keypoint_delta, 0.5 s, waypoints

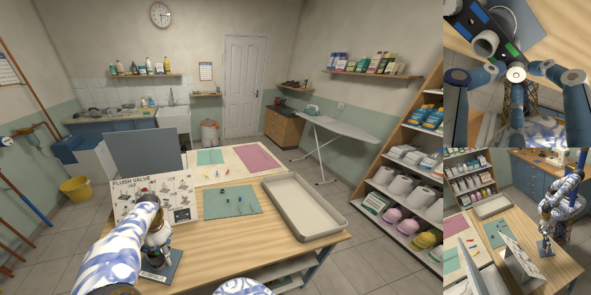R -230 643 305, 0 100 0, 99 0 17, 32, tips 0 -24 147, 20 12 146, -21 12 146. Base. Camera 1624, 0 51 86, 100 0 0

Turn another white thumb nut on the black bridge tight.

R500506500536500470463500532t500505500i497498500m503498500 B500500500
